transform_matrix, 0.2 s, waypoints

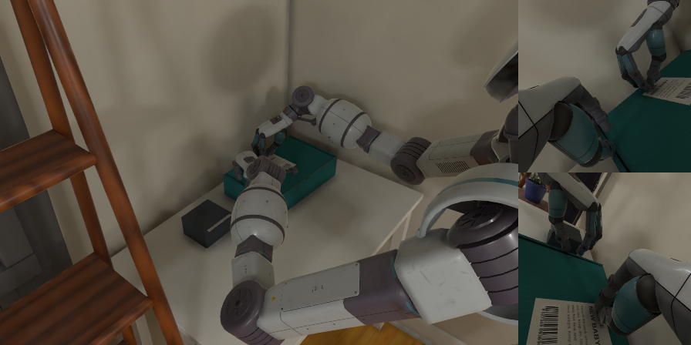R 895 -225 111, 12 22 -97, 42 87 25, 0, tips 18 52 150, 31 62 154, 5 63 154. L 842 -70 118, 37 -16 -91, -86 32 -40, 15, tips 21 -41 153, 29 -76 155, 6 -76 154. Base. Camera 7 776 999, 55 -60 -58, -74 -67 -1
right matrix: -0.898 0.424 0.119 0.895 0.441 0.869 0.224 -0.225 -0.008 0.253 -0.967 0.111; gripper: 0.000; thumb: 0.018 0.052 0.150; index: 0.031 0.062 0.154; middle: 0.005 0.063 0.154
left matrix: -0.355 -0.858 0.370 0.842 -0.935 0.316 -0.163 -0.070 0.023 -0.404 -0.914 0.118; gripper: 0.015; thumb: 0.021 -0.041 0.153; index: 0.029 -0.076 0.155; middle: 0.006 -0.076 0.154
base: 0.000 0.000 0.000

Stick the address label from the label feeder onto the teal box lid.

right matrix: -0.898 0.423 0.123 0.883 0.440 0.867 0.232 -0.224 -0.008 0.262 -0.965 0.107; thumb: 0.020 0.052 0.150; index: 0.031 0.060 0.154; middle: 0.006 0.061 0.154
left matrix: -0.353 -0.862 0.364 0.842 -0.935 0.315 -0.162 -0.069 0.025 -0.398 -0.917 0.112; gripper: 0.033; thumb: 0.021 -0.023 0.156
base: 0.000 0.000 0.001
